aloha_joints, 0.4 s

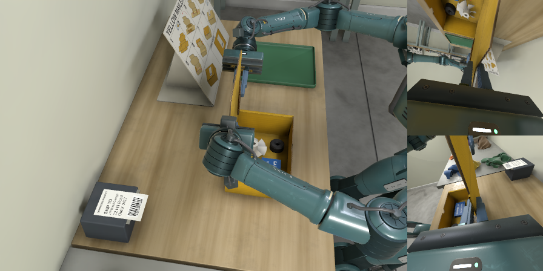R joints 81 32 -76 74 -40 56 -67, 559 -1 186, -1 94 -35, 100 1 0, 8. L joints 96 48 -87 67 -32 77 107, 562 188 235, 2 -87 -49, 100 2 1, 13. Torso joints 291. Base. Camera 504 871 909, 12 -69 -72, -99 -17 0
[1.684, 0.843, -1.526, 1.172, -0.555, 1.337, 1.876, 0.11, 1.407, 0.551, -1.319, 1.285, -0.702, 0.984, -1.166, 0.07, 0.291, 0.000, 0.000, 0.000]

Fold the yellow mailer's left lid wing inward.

[1.629, 0.900, -1.483, 1.033, -0.503, 1.394, 1.791, 0.01, 1.408, 0.553, -1.320, 1.287, -0.703, 0.981, -1.164, 0.00, 0.291, 0.000, 0.000, 0.000]
